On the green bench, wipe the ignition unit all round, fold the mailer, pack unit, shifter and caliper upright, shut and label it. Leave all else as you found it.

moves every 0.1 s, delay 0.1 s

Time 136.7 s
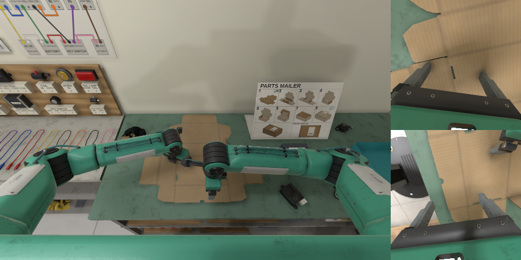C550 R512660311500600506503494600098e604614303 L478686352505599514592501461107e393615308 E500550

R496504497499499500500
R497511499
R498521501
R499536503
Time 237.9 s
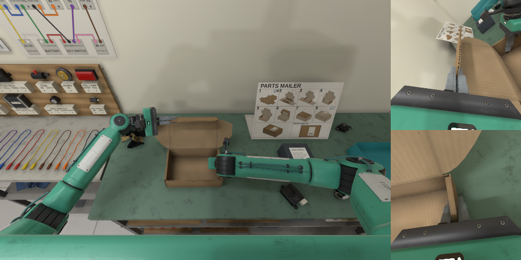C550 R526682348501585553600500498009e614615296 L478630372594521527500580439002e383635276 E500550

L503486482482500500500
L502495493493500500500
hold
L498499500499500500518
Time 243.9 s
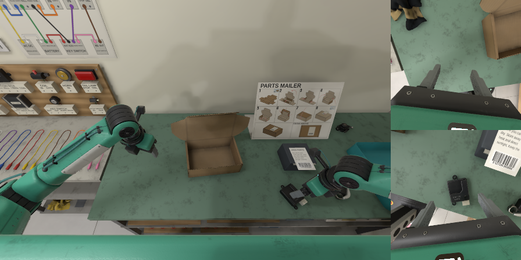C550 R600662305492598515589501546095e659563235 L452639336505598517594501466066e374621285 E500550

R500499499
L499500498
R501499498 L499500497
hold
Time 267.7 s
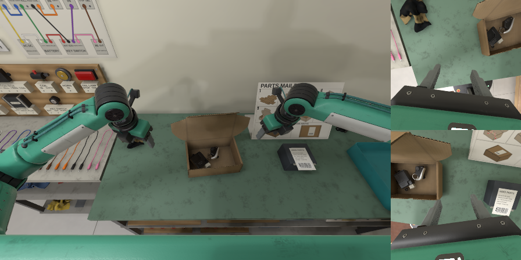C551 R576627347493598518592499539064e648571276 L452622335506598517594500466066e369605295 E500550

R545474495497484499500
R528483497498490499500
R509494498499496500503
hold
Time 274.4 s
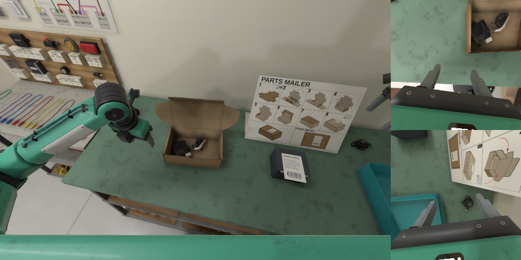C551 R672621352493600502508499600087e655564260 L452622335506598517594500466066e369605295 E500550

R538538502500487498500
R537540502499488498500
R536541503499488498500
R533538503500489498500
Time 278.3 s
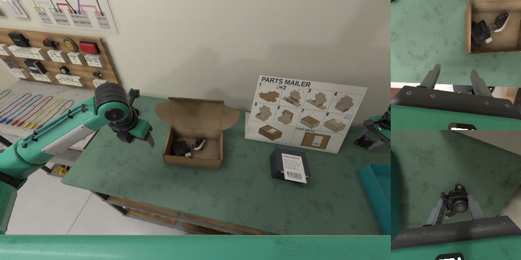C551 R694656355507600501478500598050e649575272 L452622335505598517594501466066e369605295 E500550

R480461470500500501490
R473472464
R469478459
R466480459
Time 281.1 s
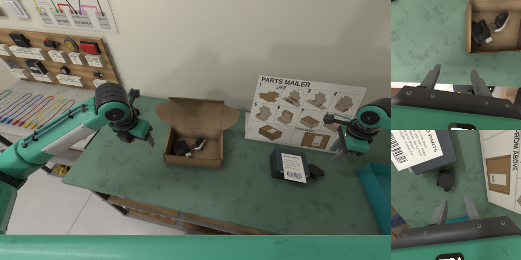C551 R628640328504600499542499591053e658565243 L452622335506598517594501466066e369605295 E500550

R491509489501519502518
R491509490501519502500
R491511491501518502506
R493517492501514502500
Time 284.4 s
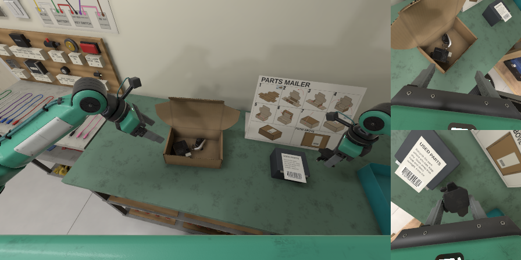C550 R619633323496600500571503570054e659563239 L469607338565574515533490406088e361605285 E500550

R446474506500500523500 L523473504528527475500
R442476507500500524500 L523473503530524475500
R440477508500500524500 L522473503533519474500
R440477507500501524500e498503517 L521473504535515473500
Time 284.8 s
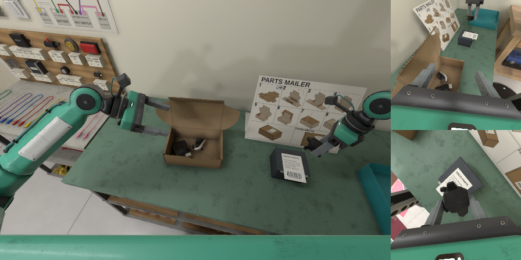C551 R596623326464593500567525570054e658565244 L480596340591541508497526404088e367616281 E500550

R440476507500501524500e497505517 L521473503535513473500
R441475507501500524500e496509518 L519474502533512475500
R441476507500500524500e495511521 L511483501521508484500
R442475508500500525500 L504493500508503494500
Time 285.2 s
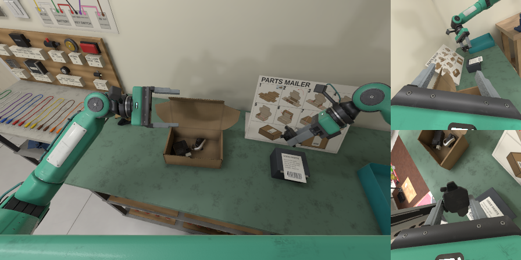C551 R568612330432573501553548570054e657567252 L488585342600501499498570428088e382632280 E500550

R441474507501500524500
R441473506501501524500
R442473506500501524500
R444474508500501524500
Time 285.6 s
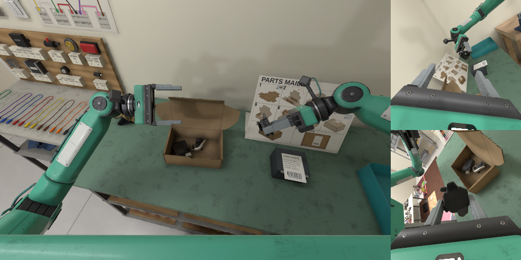C551 R547602333413550501536561571054e654574262 L488585342600500498499571429088e383632280 E500550

R444474508500501524500e482527531
R444474507500500524500e478532532
R444473507500500524500e471547530
R448475507500501523500e465559525
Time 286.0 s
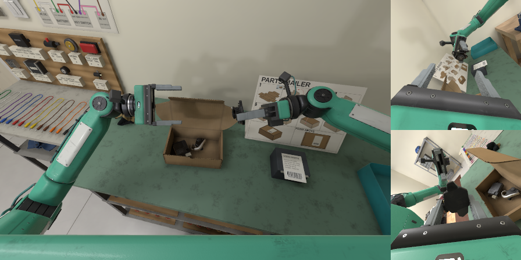C551 R521590337401513501510570571054e645588275 L488585341600500498499570429088e383632280 E500550

R467484504500501515500e474543514
Re488519505
hold
hold
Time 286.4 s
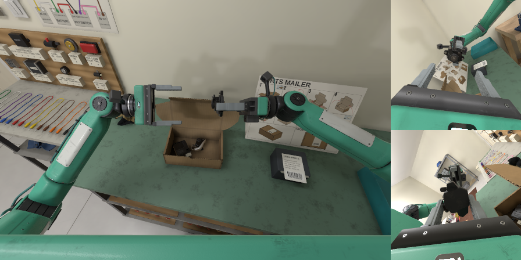C551 R513586339400500501501571571054e639599278 L489585341600500498499570429088e383632279 E500550

hold
hold
hold
R499500499
hold
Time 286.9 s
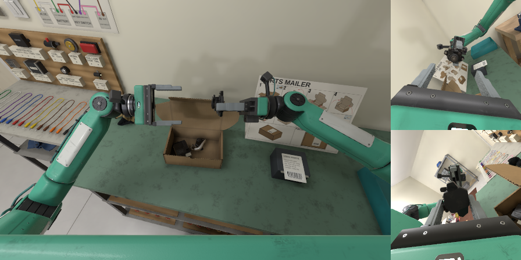C551 R513586339400500501501571571054e638599278 L488585341600500498499570429088e383632280 E500550

hold
hold
L512499499
L525499500
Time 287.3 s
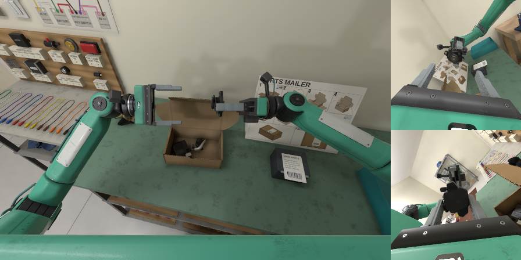C551 R513586339400500501501571571054e638599278 L490585341600500498499570429088e385633280 E500550

L532499500
L532500500
L530500500
L527499500
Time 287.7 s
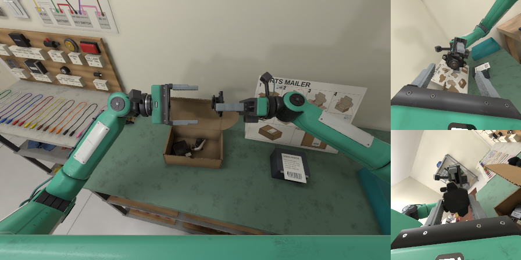C551 R513586339400500501501571571054e638599278 L504585342600500498498570429088e393634286 E500550

L523499499
L518499499
L516500499
L514499499
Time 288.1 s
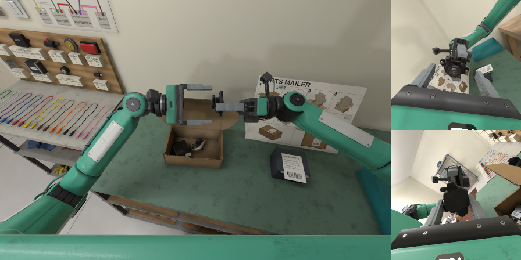C551 R513586339400500501501571571054e638599278 L514586342600500498498570429088e399635290 E500550

L509499498
hold
hold
L499498499500500500460
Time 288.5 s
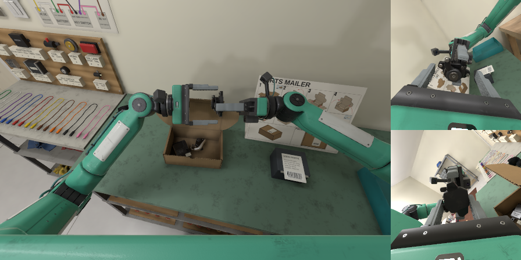C551 R513586339400500501501571571054e638599278 L515585342600500498499570429088e400635291 E500550

L499499499500500500460
L499499499500500500460
L499499499500500499460
L499499498500500500460
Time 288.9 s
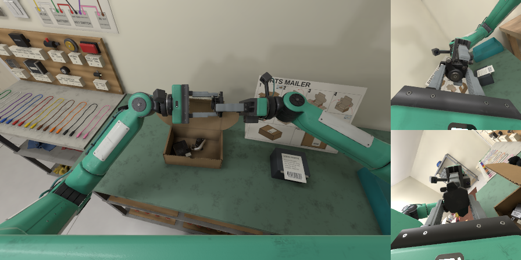C551 R513586339400501501501571571054e638599278 L515585342600500499499570429043e401635291 E500550

L500500497500500500490
L500500498500500500490
L500500498500501500490
hold
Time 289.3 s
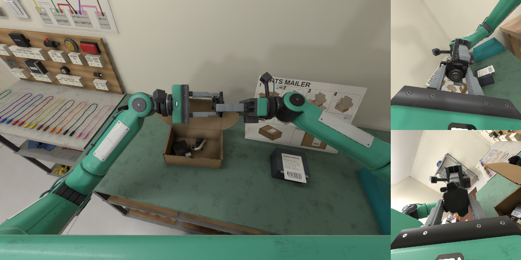C551 R513586339400501501501571571054e638599278 L515585342600500499499570429043e401635291 E500550

hold
hold
hold
R499499499500500500500
hold
hold
hold
R499499499
hold
hold
L499499498
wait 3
R500499499500500500519
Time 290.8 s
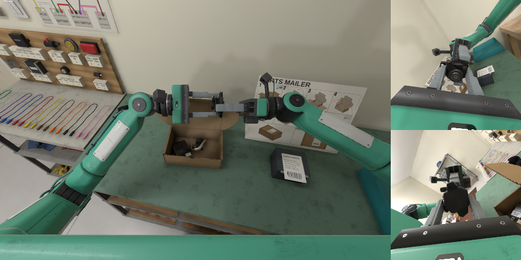C551 R513586339400501501501571570054e638599278 L515585342600500498499570429043e401635291 E500550

hold
hold
hold
R506499499501500500506e501504495
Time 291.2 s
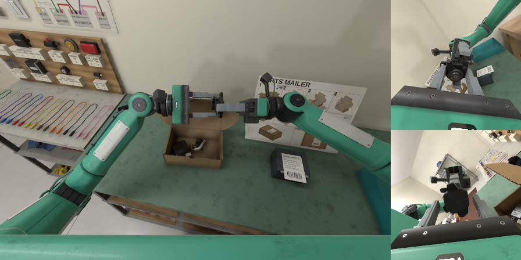C551 R513586339400500501501571570073e638599278 L515586342600500498498570429043e401635291 E500550

R520498499e505507485
R533497499e509508477
R540498499e511506474
R539502499499501498500 L501500499498500507500
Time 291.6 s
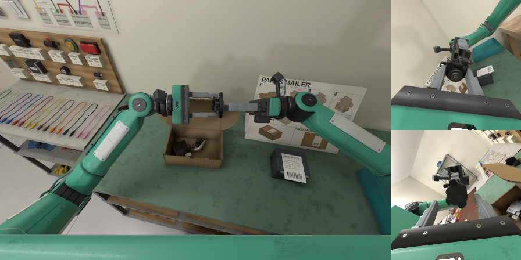C551 R525586339400500502501570571079e642602269 L515586342600500498498570429043e400635291 E500550

R535508499498503492500 L502503500492499519500
R530515498497506483497 L503507501487498530500
R525521497496509473500 L502513502485496537500
R522525497495511466497 L500522503485493540500
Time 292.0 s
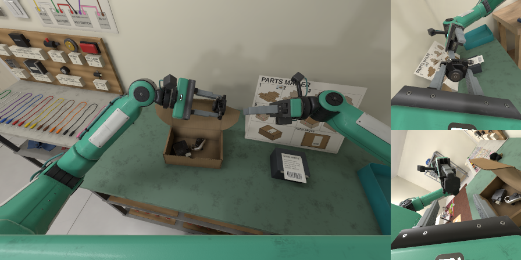C551 R540594338405530511530570565073e650589260 L517590343589545498473549417043e396617307 E500550

R522526496494511463500 L498531503486490541500
R523527496494512463500 L497540503487488541500
R524527496494512463500 L496548503489487540500
R525527496494512463495 L495554502492487537500
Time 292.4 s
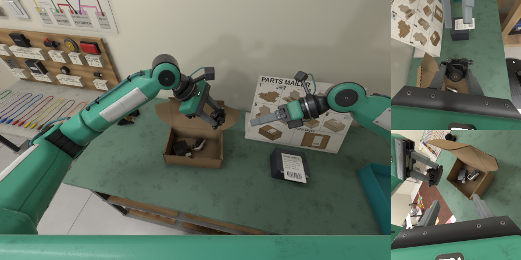C551 R549604336432571519568551552073e653576262 L516606345554584499469519407043e405598322 E500550

R525526496494512463500 L495555501494487534500
R525524495494513463500 L495555501496487532500
R525522494494513463500e482500539 L496554501498488530500
R520516494495510471500 L497541501499491522500
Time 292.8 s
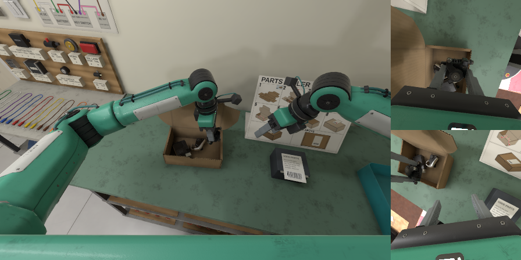C551 R560615335481596519593511534068e648576274 L514631346509600500483501401043e420594327 E500550

R509507496497504485500 L498519499500496510500
R501501497499501496497 L499503498500499502500
R498499498500500499497
hold
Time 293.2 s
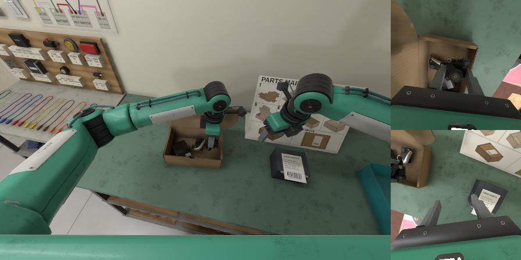C551 R563617334495598517596500529065e646576279 L514636346500600500487500401043e424595327 E500550

hold
hold
hold
hold
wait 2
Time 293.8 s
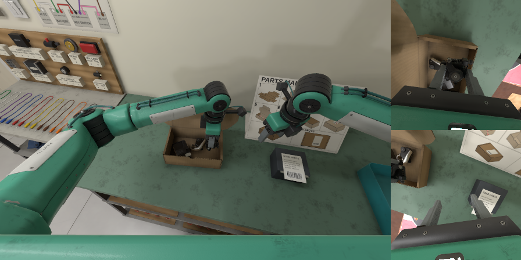C551 R562617334495598517595500530065e645576279 L514636346500600500487500401043e424595327 E500550

L498498499
hold
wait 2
L499512504
L499526508
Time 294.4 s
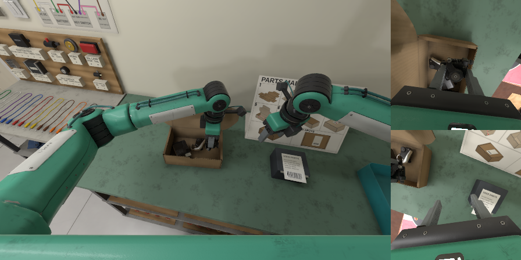C551 R562617334495598517595500530065e645576279 L514636346500600500487500401043e424595327 E500550

L499532507
L499530504
L499528501
L499526499
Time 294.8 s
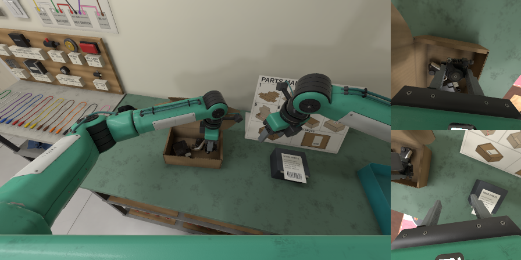C551 R562617334495598517595500530065e645576279 L513650349500600500487500401043e424601324 E500550

L499523499
L500519499
L499516499
L499513499
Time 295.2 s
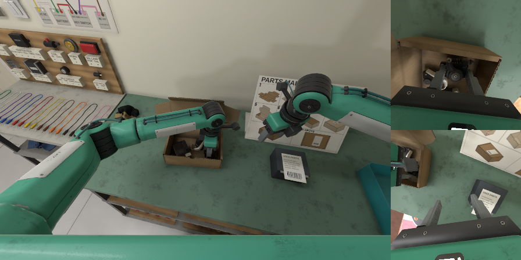C551 R562617334495598517595500530065e645576279 L514661349500600500487500401043e425605322 E500550

L499507499
hold
hold
L499499499
L499501499
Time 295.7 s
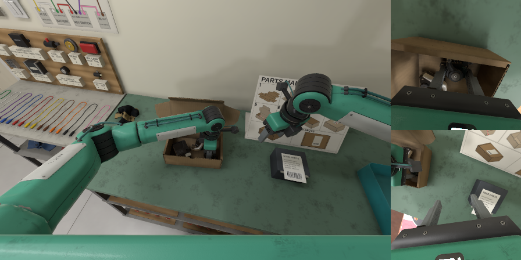C551 R562617334495598517595500530065e645576279 L513663349500600500487500401043e425606322 E500550

L499503499
L499504499
L500504499
L500504499
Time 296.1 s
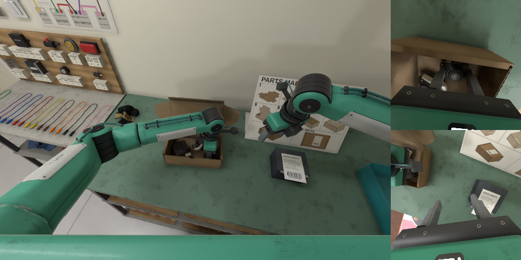C551 R562617334495598517595500530065e645576279 L513665349500600500487500401043e425607321 E500550

L499499499
hold
hold
hold
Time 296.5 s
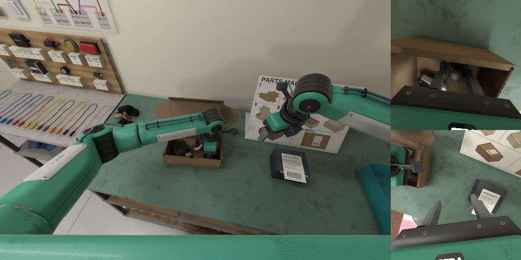C551 R563617334495598517595500530065e645576279 L513665349500600500487500401043e425607321 E500550

hold
hold
L499499499500500500512
hold
hold
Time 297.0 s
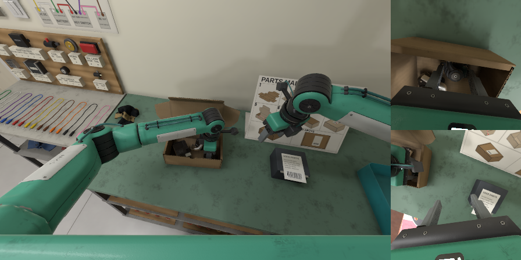C551 R562617334495598517595500530065e645576279 L513665349500600500487500401055e425607321 E500550

hold
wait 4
R479504514506490503500 L500485499
R461509528512480506500 L499471499
R461508536511474509500 L498463499
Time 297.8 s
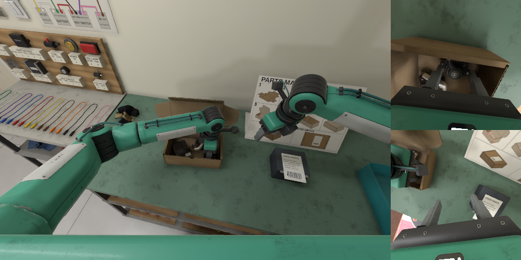C551 R553620342486596525588501547065e642579283 L513657349500600500487500401055e425605323 E500550

R472503537508472511500 L497461496
R486496538504470514500 L495456490
R495492539501469515500 L489455487500499499500
R500489541499469516500 L475463489500493497500
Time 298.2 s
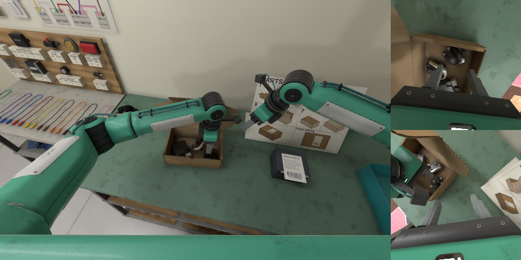C551 R548618359457589516558514580065e639582286 L510639345501600500489501401055e421599325 E500550

R500489540499469516500 L461473493500486495500
R499491537499469515500 L451480496500482493500
R497495531499471514495 L448482497500482493500e444499481
R491505518500482509500 L448484498500482493500e444499477
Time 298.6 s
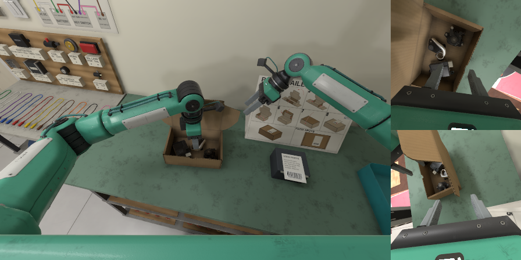C551 R548616372438578493519524595060e630586296 L493632344510600502510501401055e401598320 E500550

R485516506501494503495 L448485501501481493503e447497474
R481522498 L448487505502481493500
R481522496501500500481 L449487510503481493503
R487515496500500500500 L449490515503480493500
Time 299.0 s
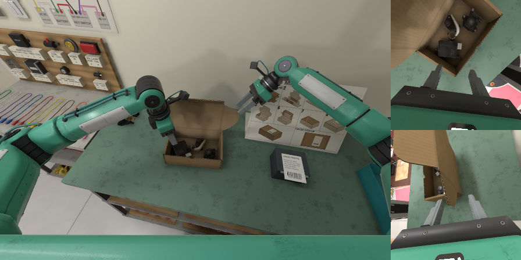C551 R541625374436576489512524596036e625591300 L469626348520597510541501409061e378597308 E500550

R495505499500500500482 L450491520503479493504
L454491524504479493500
R500499499500500499482 L461491528504482492500
L475491530501499490500
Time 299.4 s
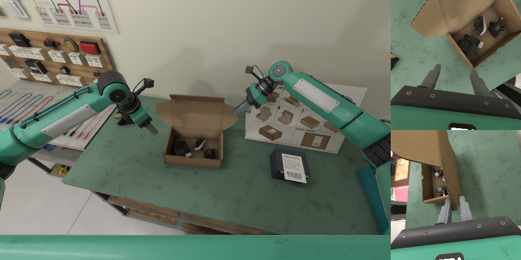C551 R540626374437577489513524596003e625592300 L452622357526594520563499422065e364595296 E500550

L487491532497516488500
R501500499500500500500 L498490535496526487500
L504489537496529486500
L507489537496530486500
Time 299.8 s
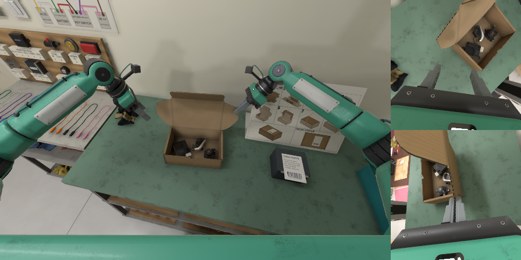C551 R540626374437577489513524596002e625592300 L450618373547588503534485407065e369595301 E500550

L507490537496530486500
L509493532496527487500
L511499523497522490494
L514509509499513494500
